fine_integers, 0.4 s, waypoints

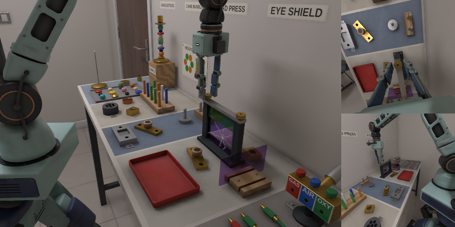R 531 199 180, 0 0 -100, 87 49 0, 36. Base. Camera 399 -592 461, 1 91 -41, 100 -2 -1
53067,19887,18020,15898,27095,-63,3565,0,0,0

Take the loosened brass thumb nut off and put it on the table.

53073,19912,17943,24492,19676,7,0,-8,1,0
